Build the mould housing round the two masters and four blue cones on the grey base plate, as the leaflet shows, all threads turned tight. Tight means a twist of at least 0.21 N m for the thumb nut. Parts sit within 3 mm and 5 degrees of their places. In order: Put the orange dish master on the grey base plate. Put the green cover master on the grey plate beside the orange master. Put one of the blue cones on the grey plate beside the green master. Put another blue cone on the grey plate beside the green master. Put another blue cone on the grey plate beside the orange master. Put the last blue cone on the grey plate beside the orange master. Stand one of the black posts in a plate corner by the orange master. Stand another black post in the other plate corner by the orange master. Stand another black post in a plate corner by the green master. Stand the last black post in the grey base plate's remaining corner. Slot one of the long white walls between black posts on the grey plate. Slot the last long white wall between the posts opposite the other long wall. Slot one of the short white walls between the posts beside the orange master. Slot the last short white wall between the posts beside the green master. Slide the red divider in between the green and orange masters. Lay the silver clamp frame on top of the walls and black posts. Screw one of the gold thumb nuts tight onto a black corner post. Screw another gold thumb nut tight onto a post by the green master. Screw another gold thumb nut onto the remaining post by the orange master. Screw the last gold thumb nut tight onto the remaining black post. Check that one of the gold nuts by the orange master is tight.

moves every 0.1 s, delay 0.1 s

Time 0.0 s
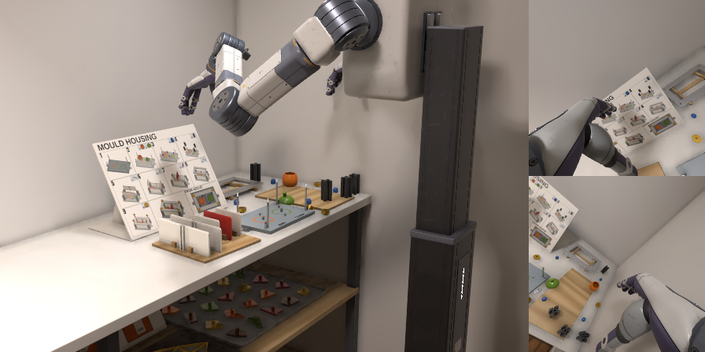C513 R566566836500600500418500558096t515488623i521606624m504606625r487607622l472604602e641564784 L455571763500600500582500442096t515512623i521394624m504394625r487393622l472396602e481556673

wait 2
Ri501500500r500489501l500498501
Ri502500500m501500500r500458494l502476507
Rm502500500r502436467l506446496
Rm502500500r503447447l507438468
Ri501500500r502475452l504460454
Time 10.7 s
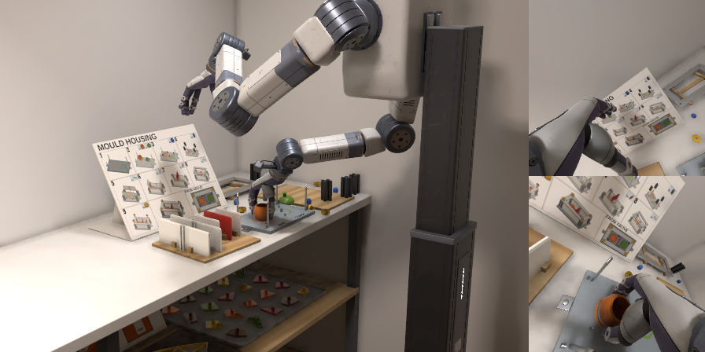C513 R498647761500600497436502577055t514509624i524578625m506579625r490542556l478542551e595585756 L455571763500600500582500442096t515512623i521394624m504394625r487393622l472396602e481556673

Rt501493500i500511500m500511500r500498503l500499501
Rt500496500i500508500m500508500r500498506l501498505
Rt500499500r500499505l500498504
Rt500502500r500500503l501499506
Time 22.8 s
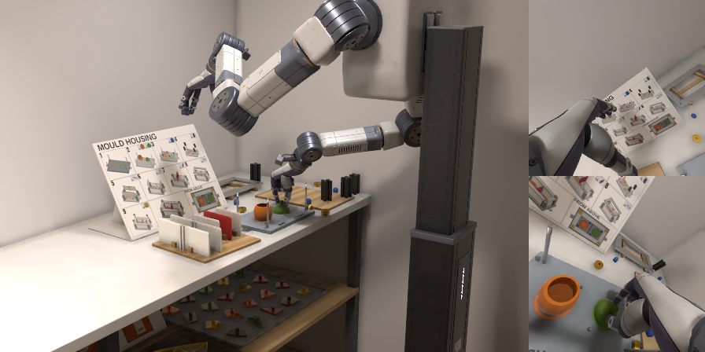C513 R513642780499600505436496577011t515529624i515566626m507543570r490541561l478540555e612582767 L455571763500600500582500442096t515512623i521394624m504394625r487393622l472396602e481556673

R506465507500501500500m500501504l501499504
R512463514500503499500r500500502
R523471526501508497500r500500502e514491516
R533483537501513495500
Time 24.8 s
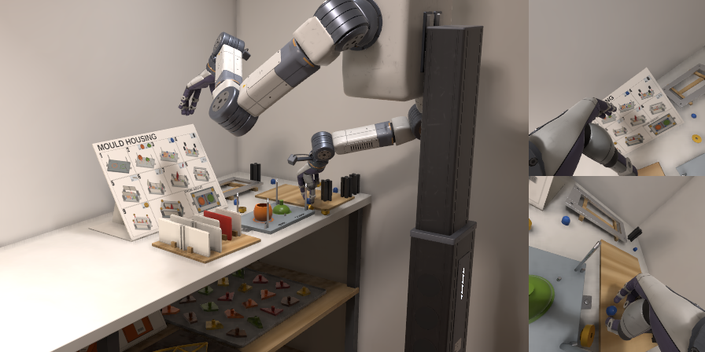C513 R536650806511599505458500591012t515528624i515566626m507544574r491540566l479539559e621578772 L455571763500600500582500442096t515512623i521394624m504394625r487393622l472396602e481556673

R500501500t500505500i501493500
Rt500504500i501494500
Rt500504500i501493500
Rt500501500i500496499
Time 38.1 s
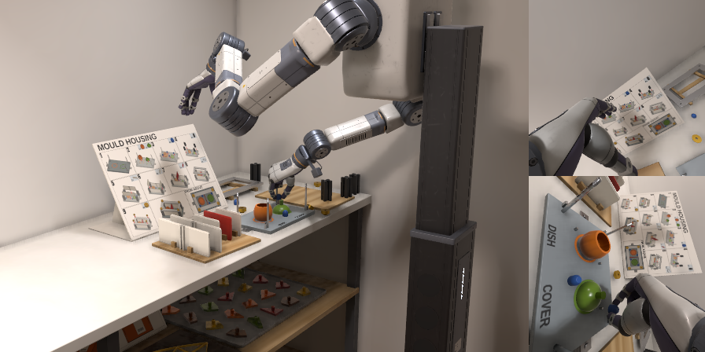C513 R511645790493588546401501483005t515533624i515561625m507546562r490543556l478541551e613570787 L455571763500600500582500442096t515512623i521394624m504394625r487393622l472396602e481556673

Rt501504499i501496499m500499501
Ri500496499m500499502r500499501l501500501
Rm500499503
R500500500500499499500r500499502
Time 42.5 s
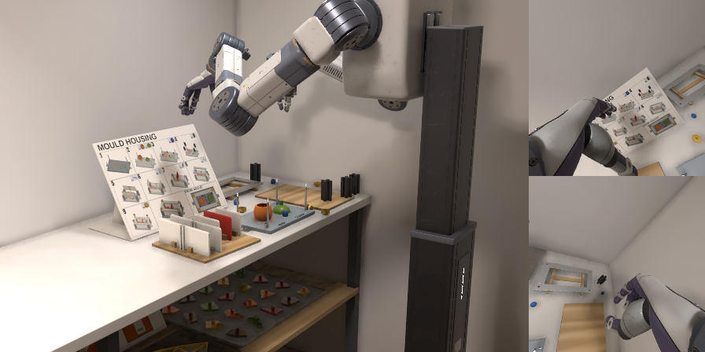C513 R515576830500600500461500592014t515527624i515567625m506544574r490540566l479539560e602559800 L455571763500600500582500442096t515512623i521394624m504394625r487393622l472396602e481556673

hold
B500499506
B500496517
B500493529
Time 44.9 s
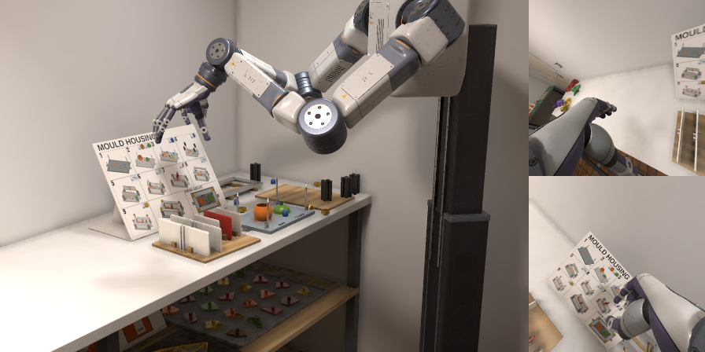C513 R447576760500600500408500539014t515527624i515567625m506544574r490540566l479539560e531559798 L449571670500600500599500514096t515512623i521394624m504394625r487393622l472396602e530556622

hold
hold
R504506512500503500500t500497500i500502500
R508513527500506500500
R512520543500509500500
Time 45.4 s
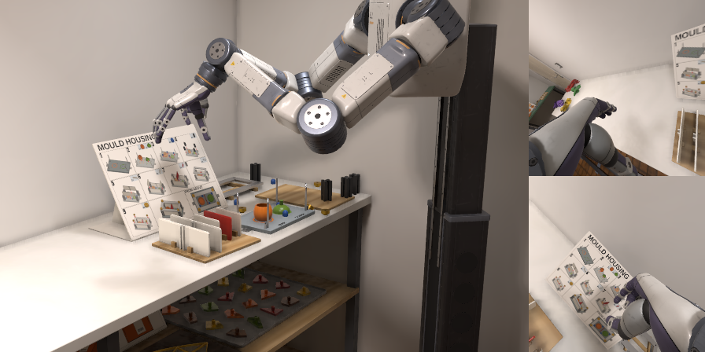C513 R448578763500600500409500542015t515526624i515568625m506544574r490540566l479539560e535560800 L449571670500600500599500514096t515512623i521394624m504394625r487393622l472396602e530556622

R515524553500511500500
R517527558500512500500
R517528558500513500500
R517528557500513500500e532494522
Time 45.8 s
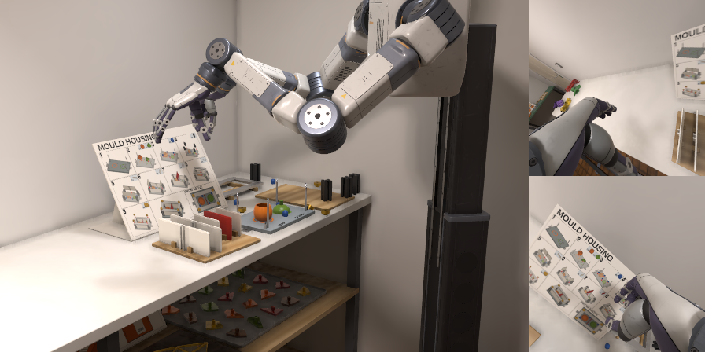C513 R454588785500600500417500556018t515524624i515569625m506544574r490540566l479539560e548559810 L449571670500600500599500514096t515512623i521394624m504394625r487393622l472396602e530556622

R517528557500513500500e531492520
R519527557500513500500
R522528558501513500500
R524528556501513500500 L501500500
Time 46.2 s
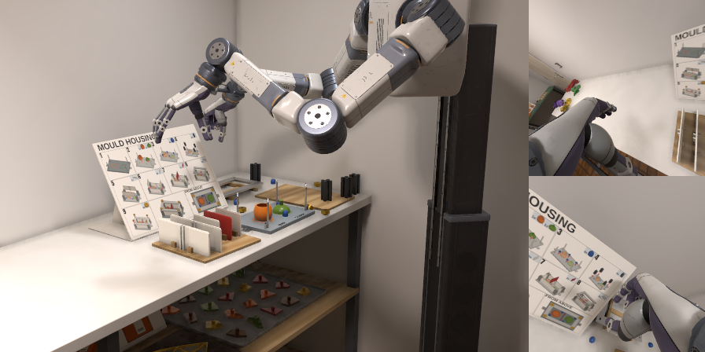C513 R462600808500600499429501570018t515524624i515569625m506544574r490540566l479539560e561557818 L449571670500600500599500514096t515512623i521394624m504394625r487393622l472396602e530555622

R526528555501513500500
R528528553500513500500
R529527551500513500500
R531528551500513500500e521497505
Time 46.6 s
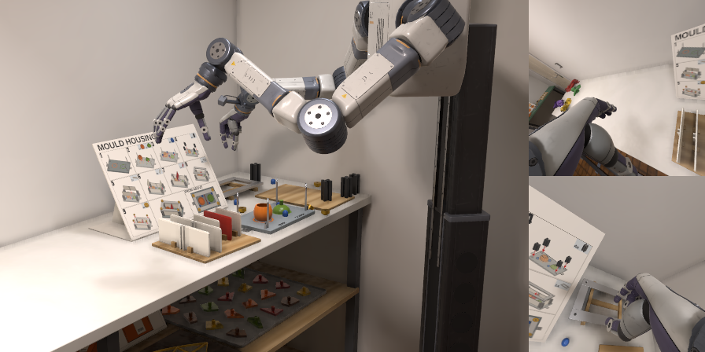C513 R473611831500600500443501582018t515524624i515569625m506544574r490540566l479539560e571555820 L449571670500600500599500514096t515512623i521394624m504394625r487393622l472396602e530556622

R533528551501513500500e519497504
R534527550501513500500
R535527549501513500500
R536528548500513500500
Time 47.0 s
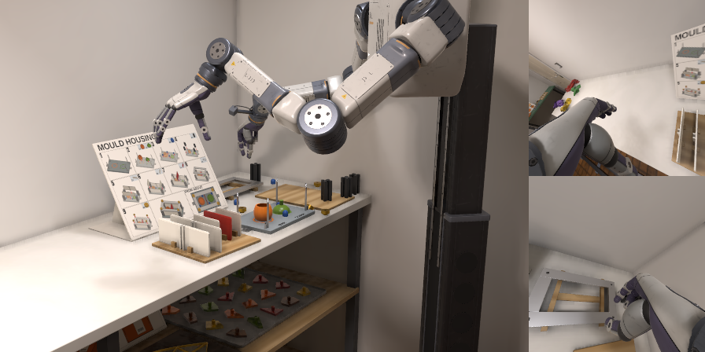C513 R487623853500600500459500591018t515524624i515569625m506544574r490540566l479539560e579555821 L449571670500600500599500514096t515512623i521394624m504394625r487393622l472396602e530556622

R536528547500513500500
R536527547501513500500
R533526544501512500500
R524525531501508500500
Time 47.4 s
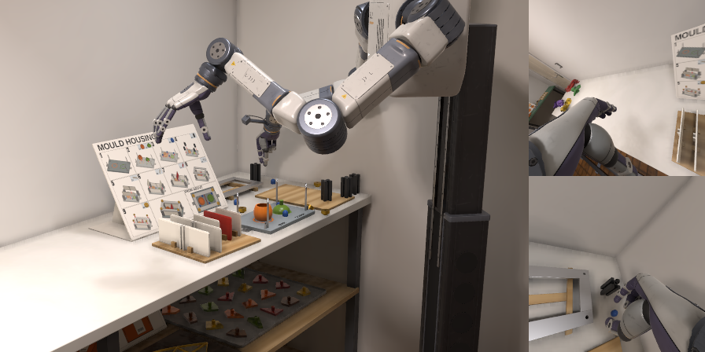C513 R502635872500600500477500597018t515524624i515569625m506544574r490540566l479539560e580557820 L449571670500600500599500514096t515512623i521394624m504394625r487393622l472396602e530556622

R513522516501504500500
R504513505
R500505501500501500500
hold
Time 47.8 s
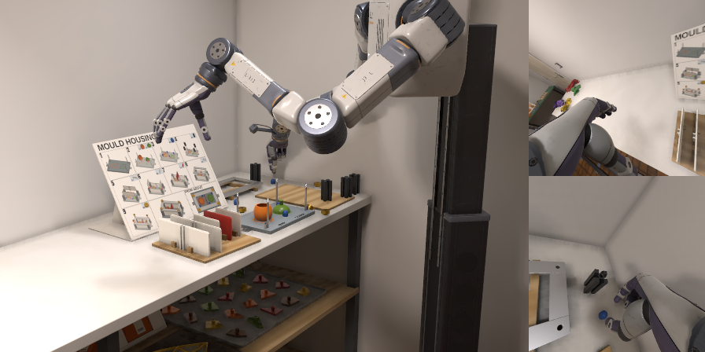C513 R507642879500600500482500598018t515524624i515569625m506544574r490540566l479539560e578559818 L449571670500600500599500514096t515512623i521394624m504394625r487393622l472396602e530556622

L500500500
R500502500
R501511499
R501520497
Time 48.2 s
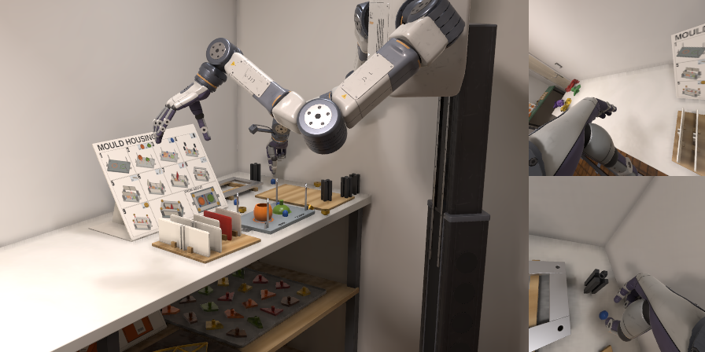C513 R507643879500600500483500599018t515524624i515569625m506544574r490540566l479539560e577559817 L449571670500600500599500514096t515512623i521394624m504394625r487393622l472396602e530556622

R500523497
R499520499t500505500i500496500
R500513500
R500505500i500496500
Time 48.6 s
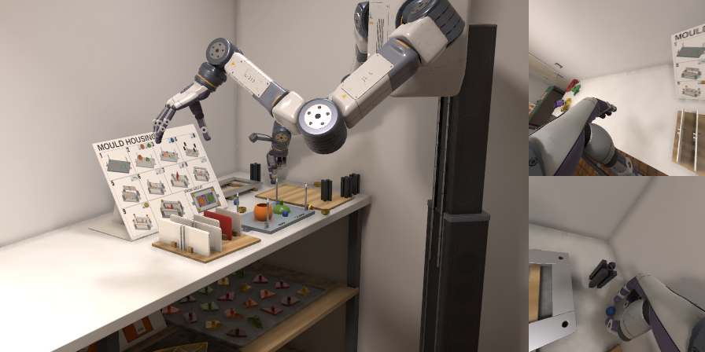C513 R507652878500600499483501599015t515526624i515568625m506544574r490540566l479539560e572563814 L449571670500600500599500514096t515512623i521394624m504394625r487393622l472396602e530556622

Rt500504500i500496500
Rt500503500i500496500
R500500500t500503500i500496500
Rt499503500i500495500
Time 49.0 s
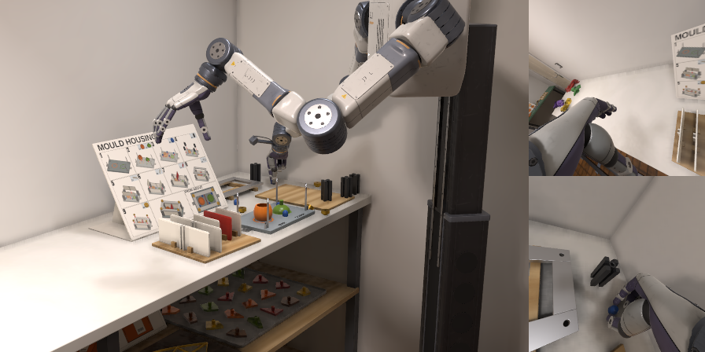C513 R507652878500600500483500599008t515531624i516563625m506544574r490540566l479539560e572563814 L449571670500600500599500514096t515512623i521394624m504394625r487393622l472396602e530556622

Rt499504500i500495500
Rt500502499i500498499
Rt501507498i501493498m500500498r500500498l500500499
Rt502511496i502489496m500500497r500500497l500500497
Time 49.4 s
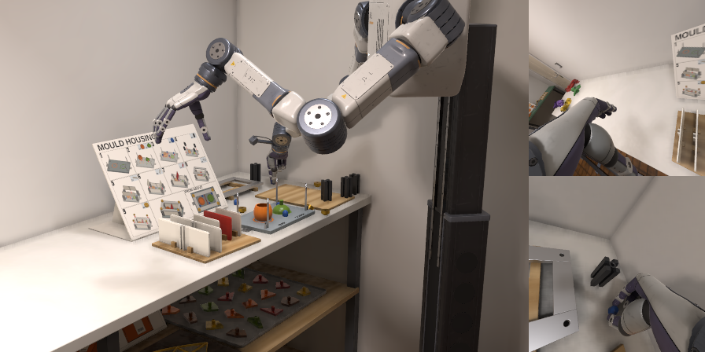C513 R507652878500600500483500599006t515531624i515561626m506544574r490540566l479539560e572563814 L449571670500600500599500514096t515512623i521394624m504394625r487393622l472396602e530556622

Rt502512496i502489496l501500497
Rt502513496i502488496m500500497r500500497
R500498500m500500497r500500497l501501497
R499487499t501512497m500500497e509492508
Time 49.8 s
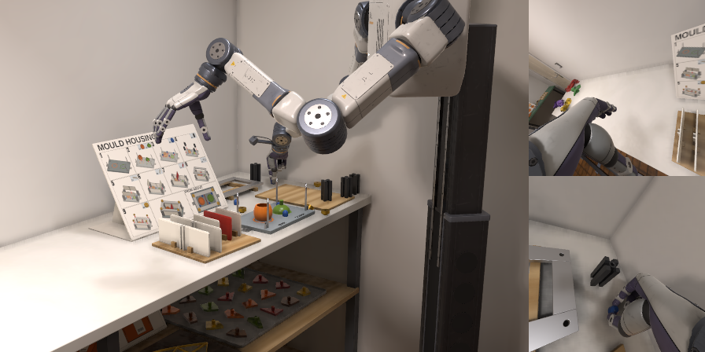C513 R507652878500600500483500599004t515532624i516560625m507544570r490540562l479539556e572563814 L449571670500600500599500514096t515512623i521394624m504394625r487393622l472396602e530556622

R498474496501499500500m500500497r500500497
R491470486500492500500m500500497r500500497l500500498
R483474473500485500500
R475484461500480500500m500500497r499501497l500500498
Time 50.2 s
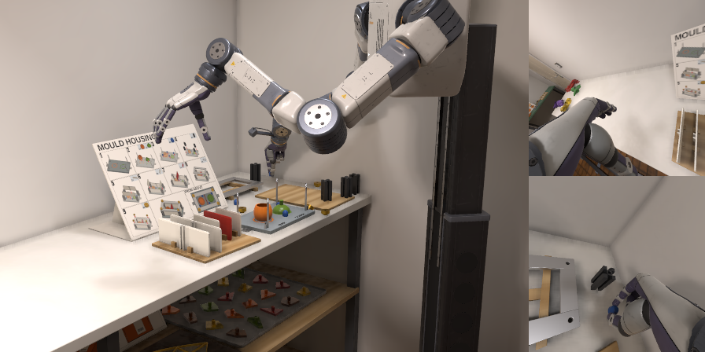C513 R503641873500600501473499596005t515533624i516560625m507544567r491540559l479540553e580558819 L450571670500600500599500514096t515512623i521394624m504394625r487393622l472396602e530556622

R471494454500477500500
R469500453499475500500
R468500453499475500500m500501497r500501499l500501499
R471500452500475500500
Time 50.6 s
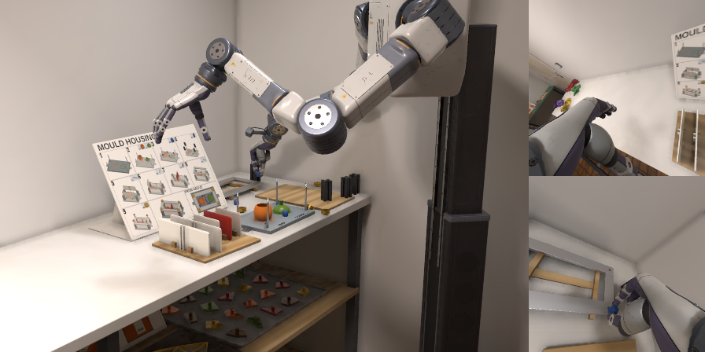C513 R491640853500600501442500581005t515533624i516560625m507544564r490541557l479540552e580558819 L449571670500600500599500514096t515512623i521394624m504394625r487393622l472396602e530556622

R475500450500474500500e493496504
R479500447499473500500r500502499l500501499
R484500446499473500500
R491501445499472500500
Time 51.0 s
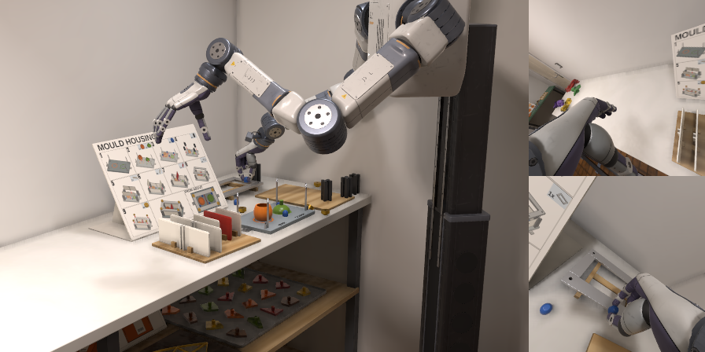C513 R482640831500600501416500554005t515533624i516560625m507545562r490543556l478542551e578556820 L449571670500600500599500514096t515512623i521394624m504394625r487393622l472396602e530556622

R496500444499472500500
R503500445500473500500
R508500444500473500500
R514501446499474500500
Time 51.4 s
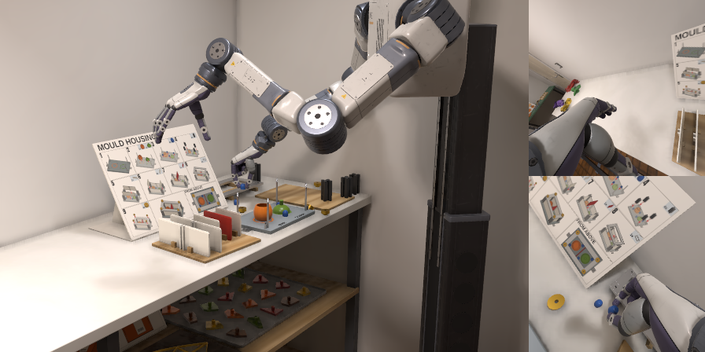C513 R482640808500600501401500517005t515533624i516560625m507545562r490543556l478542550e578553822 L449571670500600500599500514096t515512623i521394624m504394625r487393622l472396602e530556622

R517500447499475500500e498488508
R520500447499476500500e496490507
R520500447499475500500
R520502449500475500500
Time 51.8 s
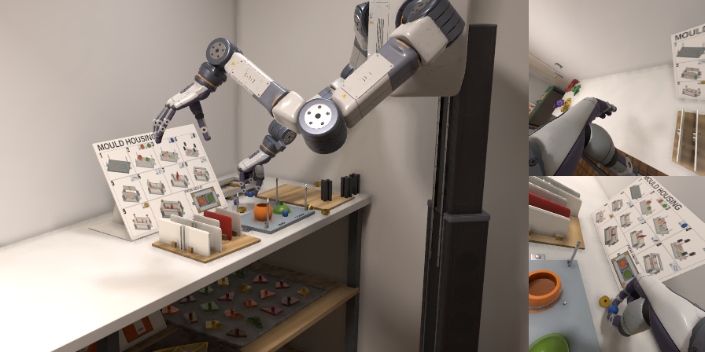C513 R490640786500600501402500481005t515533624i516560625m507545562r490543556l478542550e576550825 L449571670500600500599500514096t515512623i521394624m504394625r487393622l472396602e530556622

R518503453500477500500
R513511467499484499500
R506516483499493499500
R502513495499498500500
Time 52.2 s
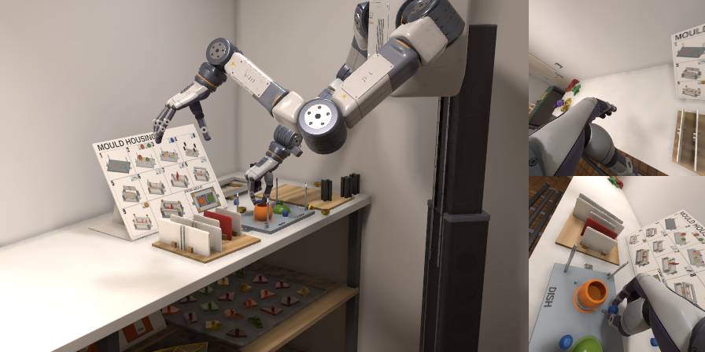C513 R496644771500600501409500458005t515533624i516560625m507545562r490543556l478542550e573551824 L449571670500600500599500514096t515512623i521394624m504394625r487393622l472396602e530556622

R500505499
R500501501500500500500
R500500500
hold
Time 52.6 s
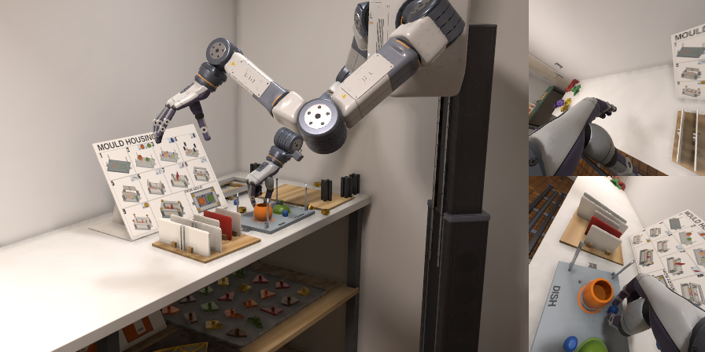C513 R496645771500600501409500458005t515533624i516560625m507545562r490543556l478542550e573552823 L449571670500600500599500514096t515512623i521394624m504394625r487393622l472396602e530556622

hold
hold
R499500501
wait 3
R500501500
R500503500
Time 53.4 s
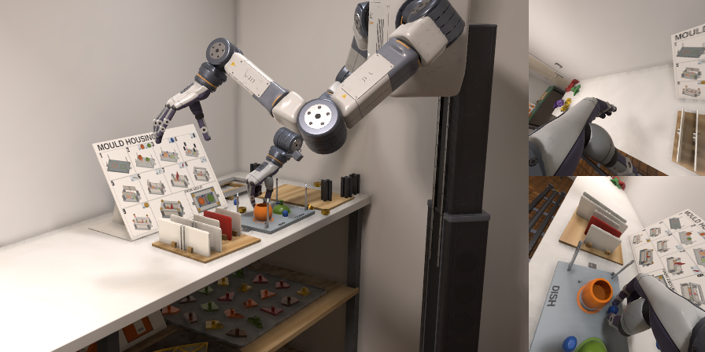C513 R496645771500600501409500458005t515533624i516560625m507545562r490543556l478542550e573552823 L449571670500600500599500514096t515512623i521394624m504394625r487393622l472396602e530556622

R500504499
R500505499
R500505500
R500505500
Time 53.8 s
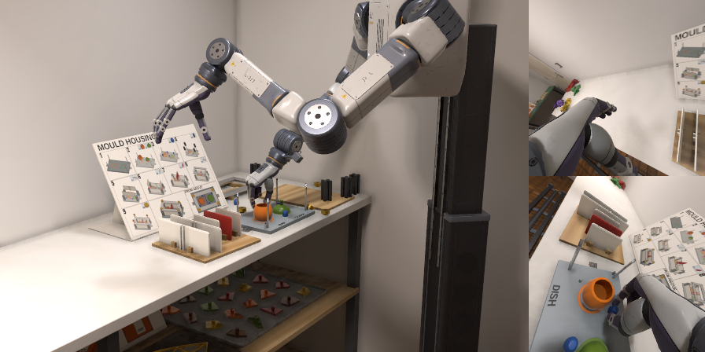C513 R495647771500600501409500458005t515533624i516560625m507545562r490543556l478542550e573553822 L449571670500600500599500514096t515512623i521394624m504394625r487393622l472396602e530556622

R500505500
R500505500
R500504501
Rt502513496
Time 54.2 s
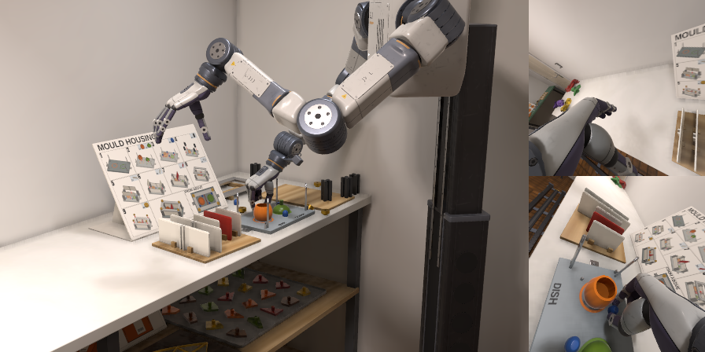C513 R496649771500600501409500458005t515532624i516560625m507545562r490543556l478542550e573554821 L449571670500600500599500514096t515512623i521394624m504394625r487393622l472396602e530556622

hold
hold
R500500500t501506498i501494498
R500499500t499500500i500499500
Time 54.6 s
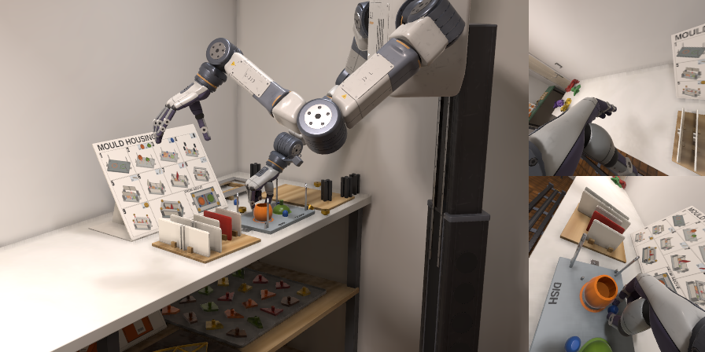C513 R496649771500600501409500458005t516533624i516560625m507545562r490543556l478542550e573554821 L449571670500600500599500514096t515512623i521394624m504394625r487393622l472396602e530556622

Rt500498500i500502500
Rt500496500i500504500
Rt500496500i500505500
hold
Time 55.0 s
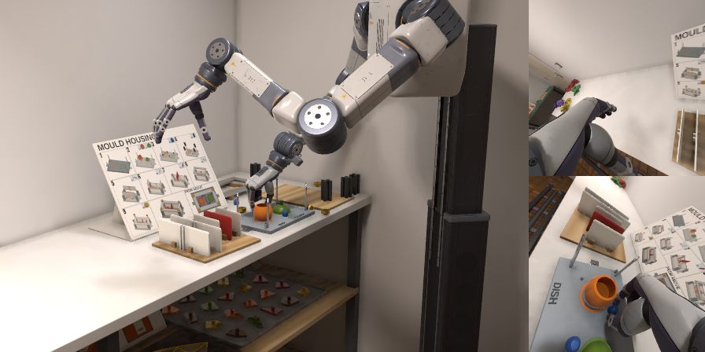C513 R496649771500600501409500458010t516529624i516563625m507545562r490543556l478542550e573554821 L449571670500600500599500514096t515512623i521394624m504394625r487393622l472396602e530556622

Rt499498500m500499505r500498504l500498504
R500498500i499501500m500498507l500499503
R500485500i499501500m500498508r500498507l501498506
R500472500m500498504r500500504l501499503
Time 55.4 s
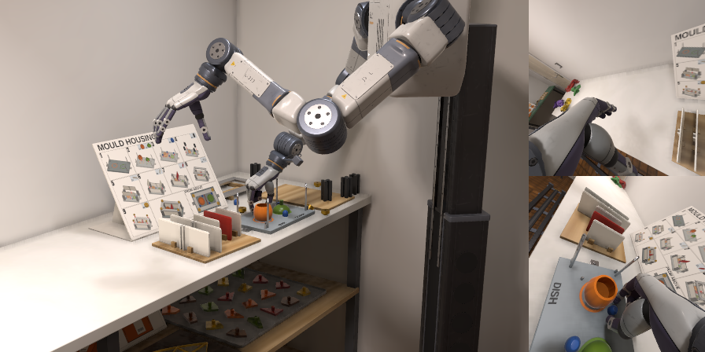C513 R496648771500600501409500458013t515527624i515566626m507543568r490541559l478540553e573553822 L449571670500600500599500514096t515512623i521394624m504394625r487393622l472396602e530556622

R500467500m500499503r500500502l500500502
R500471500m500500502r500500502l500500502
R500483500
Rm499501502
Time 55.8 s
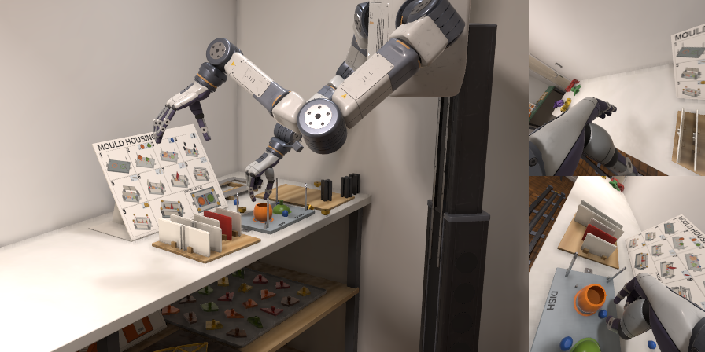C513 R496635771500600501409500458013t515527624i515567626m507542572r490541563l478540557e573546827 L449571670500600500599500514096t515512623i521394624m504394625r487393622l472396602e530556622

R500500500r500500502l500500502
R500500500
Rm500501502
Rr500499501l501500501e509508496
Re519516490
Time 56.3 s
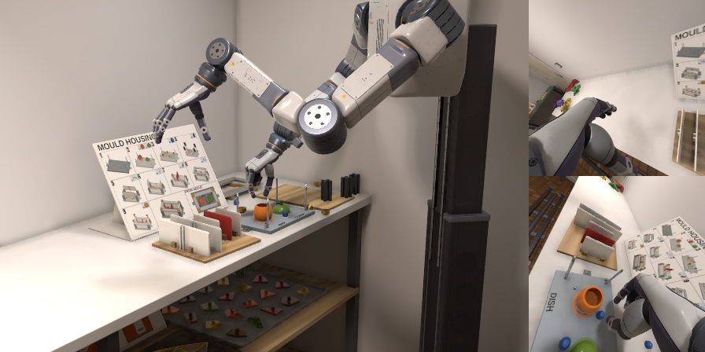C513 R495635771500600501409500458013t515527624i515567626m506543574r490541565l478539559e574547827 L449571670500600500599500514096t515512623i521394624m504394625r487393622l472396602e530556622

Re524521485
R500500500500500501500e524523482
Re525525479
Re524526475
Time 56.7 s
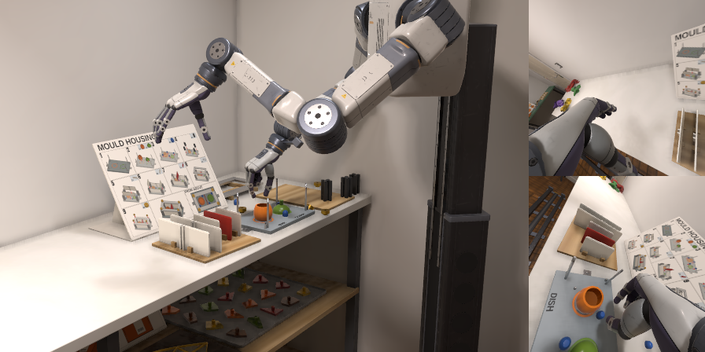C513 R496635771499600500409499458014t515527624i515567626m506543574r490540566l479539560e584556820 L449571670500600500599500514096t515512623i521394624m504394625r487393622l472396602e530556622

Re523527471
Re522528466
Re520528463
R500500500e517527459
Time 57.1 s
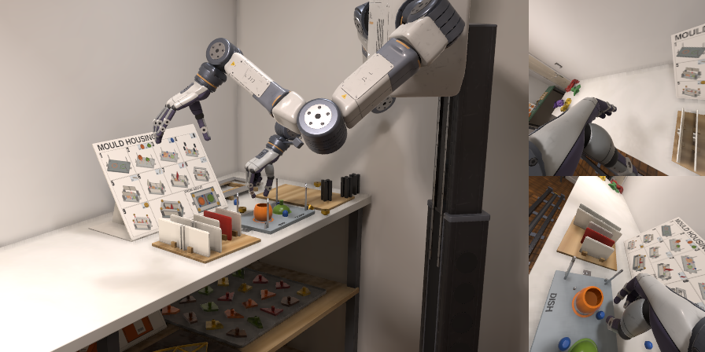C513 R495635771499600500409499458014t515527624i515567626m506543574r490540566l479539560e593568806 L449571670500600500599500514096t515512623i521394624m504394625r487393622l472396602e530556622

Re514526455
Re510524455
Re505515469
R500500500
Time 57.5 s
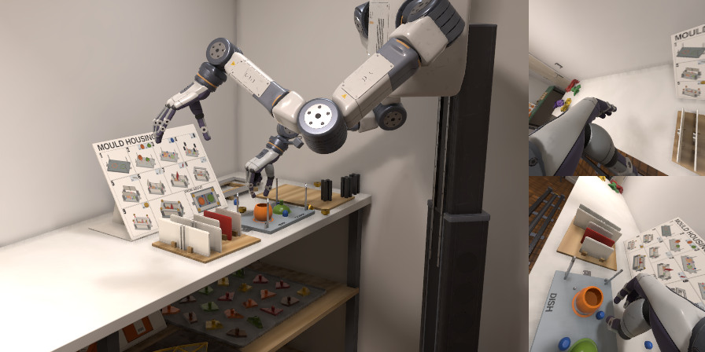C513 R496635771499600500409499458014t515527624i515567626m506543574r490540566l479539560e598577790 L449571670500600500599500514096t515512623i521394624m504394625r487393622l472396602e530556622

hold
hold
R495501510501506500500t500497500i500502500
R488502522502513500500
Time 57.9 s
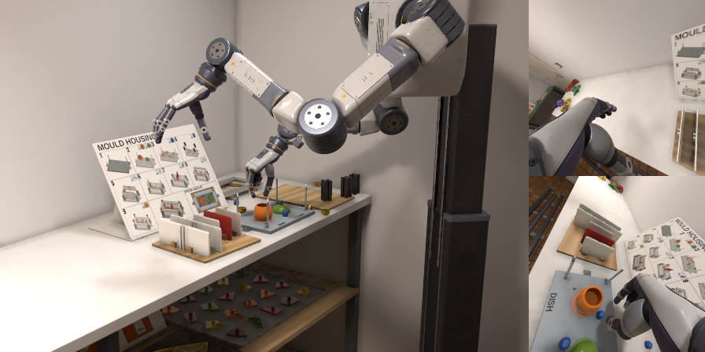C513 R495635771499600500409499458014t515527624i515567626m506543574r490540566l479539560e597577789 L449571670500600500599500514096t515512623i521394624m504394625r487393622l472396602e530556622

R480503535503521500500i500502500
R476504544504527500500
R473505550505530500500
R472505552505532500500
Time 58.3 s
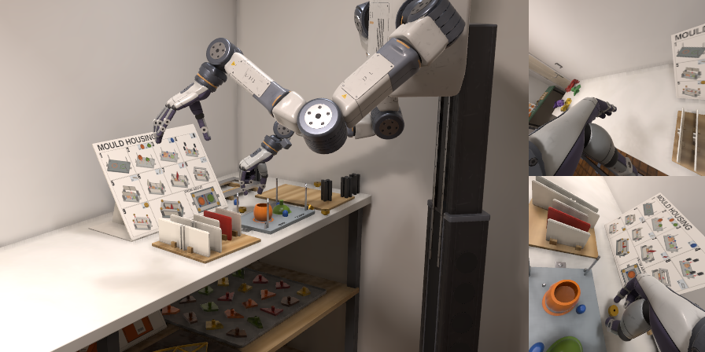C513 R487637787500600505401501489018t515524624i515569626m506544575r490540566l479539560e590582781 L449571670500600500599500514096t515512623i521394624m504394625r487393622l472396602e530556622

R472505550505531500500
R475506545505528500500e464506489
R483510530504518500500e475502498
R491513516503509500500
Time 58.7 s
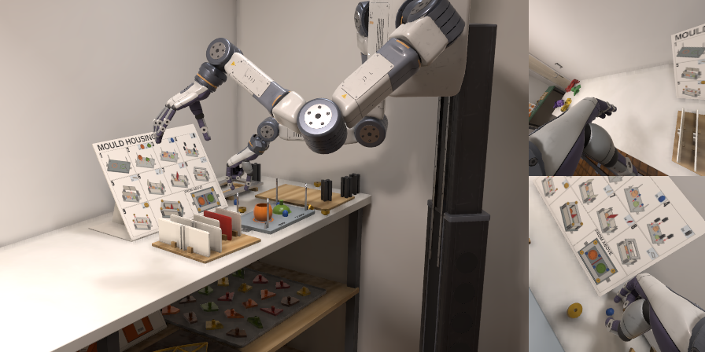C513 R477639807504599510405501530018t515524624i515569626m506544575r490540566l479539560e577584776 L449571670500600500599500514096t515512623i521394624m504394625r487393622l472396602e530556622

R497510506
R500503502501501501500
hold
hold
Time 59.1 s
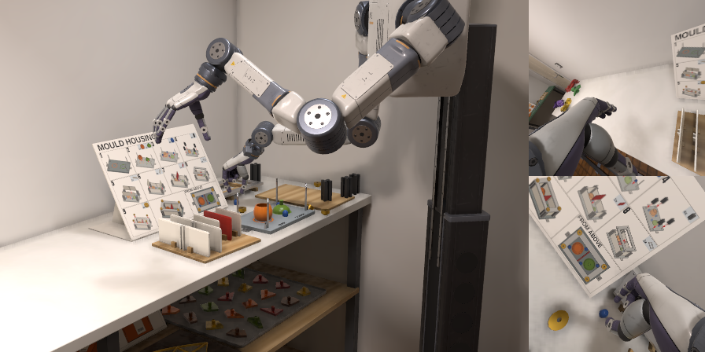C513 R475642809504599511406500534018t515524624i515569626m506544575r490540566l479539560e576585775 L449571670500600500599500514096t515512623i521394624m504394625r487393622l472396602e530556622

R500511501
R501521503500500499500
R501524503
R501519503t500505500i500494500
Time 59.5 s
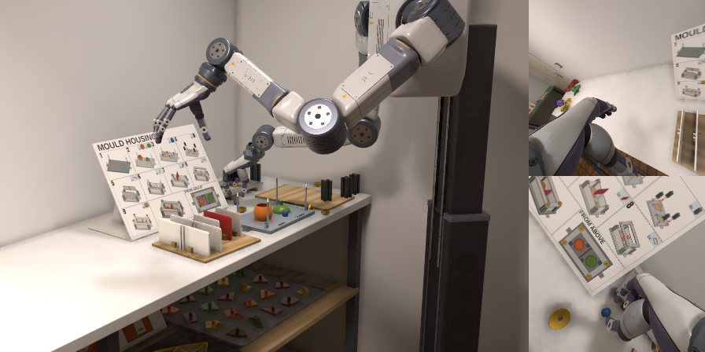C513 R476648810505599511406500534018t515524624i515569626m506544575r490540566l479539560e574585775 L449571670500600500599500514096t515512623i521394624m504394625r487393622l472396602e530556622

R501512501
R500505500i500494500
R500501500t500504500i501494500
Rt500503500i501494500
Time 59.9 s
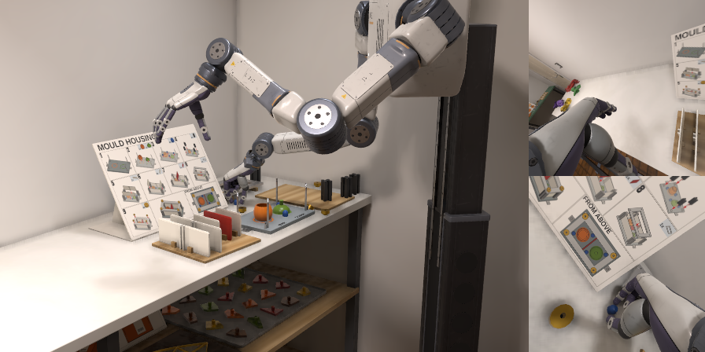C513 R476652810504599511406500534010t515529624i515564626m506544575r490540566l479539560e573585775 L449571670500600500599500514096t515512623i521394624m504394625r487393622l472396602e530556622

Rt500503500i501494500
Rt500499500i500496499
Rt500504499i500494498m500500499r500500499l500500499
Rt501510497i502490496m500500497r500500497l500500497
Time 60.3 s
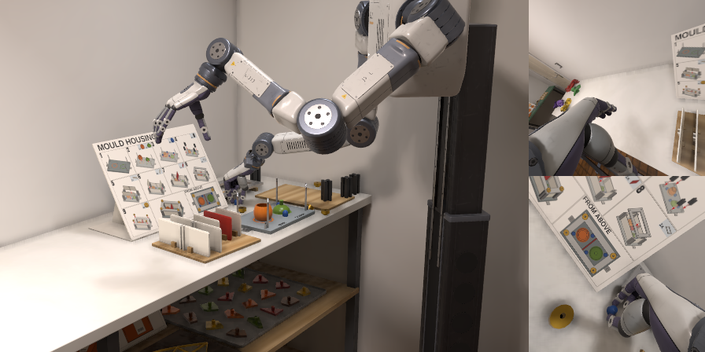C513 R476652810504599511406500534008t515529624i516560626m506544575r490540566l479539560e574585775 L449571670500600500599500514096t515512623i521394624m504394625r487393622l472396602e530556622

Rt501515496i502488496
Rt501514496i502489496m500500497r500500497
Rm500500497r500500497l501500498
Ri502488496m500500497l501501498
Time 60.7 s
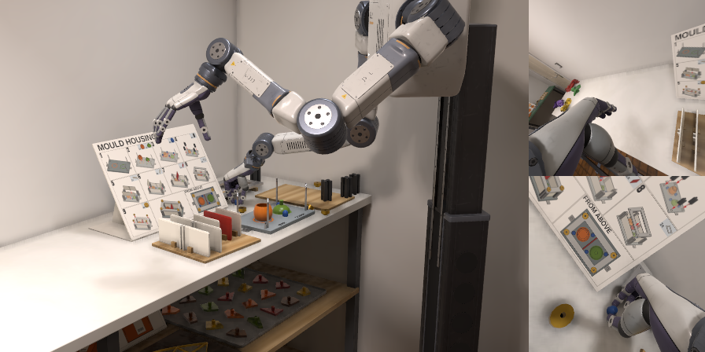C513 R476652810504599511406500534005t515531624i516559625m506544571r490540562l479539557e574585775 L449571670500600500599500514096t515512623i521394624m504394625r487393622l472396602e530556622

R499498500m500500497r500500497l501501498
R499487500m500500497r500500497l500500498
R500474500
R501461500m500500497r500501497l500500498
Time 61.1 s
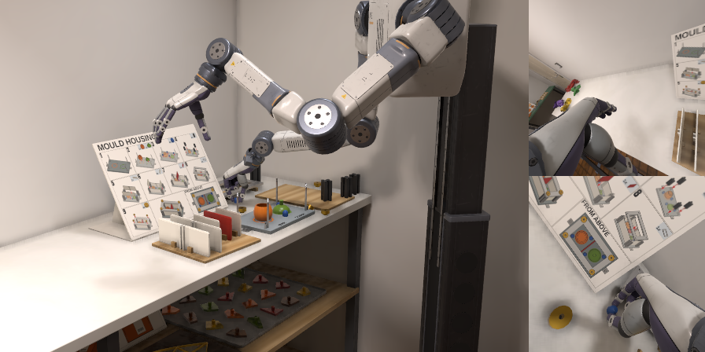C513 R476647810504599511406500534005t515531624i516559625m506544567r491540559l479540554e575585776 L449571670500600500599500514096t515512623i521394624m504394625r487393622l472396602e530556622

R502455498
R503453493m500500497l500501498
R505455485499499500500
R510462473499492500500m500501498r499501499
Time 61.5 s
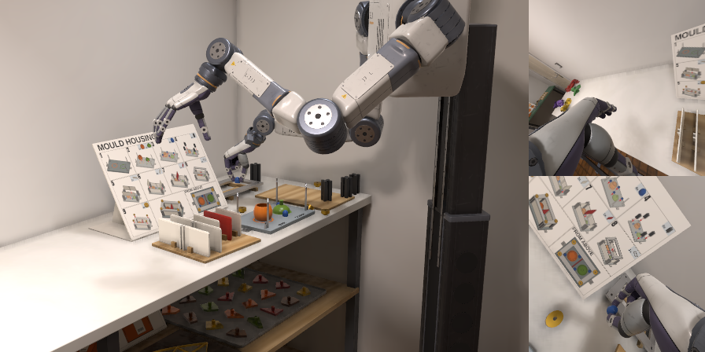C513 R477628807504599511406500534005t515531624i516559625m506544564r491541557l479541552e578584777 L449571670500600500599500514096t515512623i521394624m504394625r487393622l472396602e530556622

R515471461500484500500
R519483453500479499500t502513497m500501499r499501499l500501499
R520493449500479499500
R520499447500480500500
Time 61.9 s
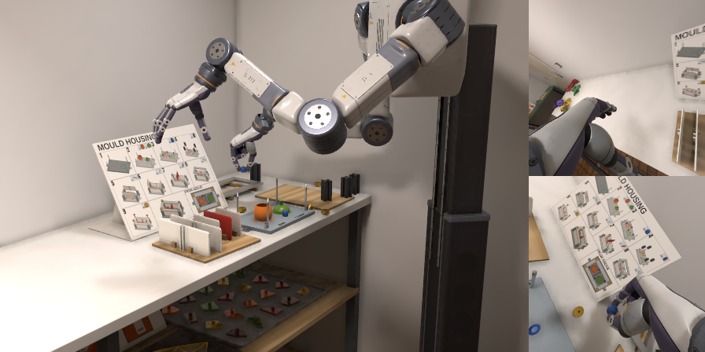C513 R484619790501599513400500509006t515531624i516559625m506545563r490542556l478542551e589583778 L449571670500600500599500514096t515512623i521394624m504394625r487393622l472396602e530556622

R520501447499480500500r500502500
R520501447499480500500
R520502448500480500500
R520507449500479500500t501510497i501490497
